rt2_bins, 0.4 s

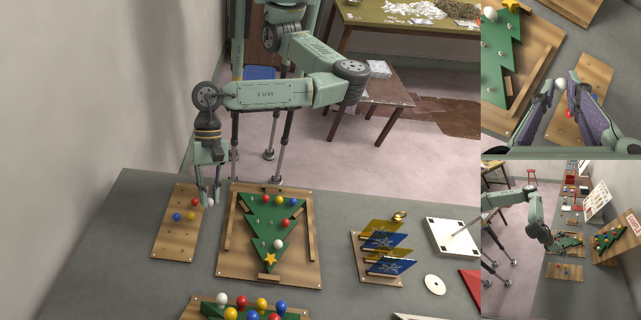R 776 -248 857, 56 -1 -83, 26 -95 19, 19. Camera 1128 -213 1392, -66 7 -74, 6 100 4

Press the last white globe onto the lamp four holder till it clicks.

0 107 187 122 128 128 166 254
